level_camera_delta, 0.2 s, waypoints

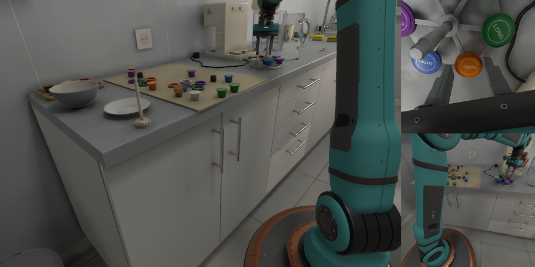R 291 179 1126, 0 100 0, -98 0 22, 45. Camera 1085, -1 47 88, 100 3 0

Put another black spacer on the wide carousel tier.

R480479486500500500500
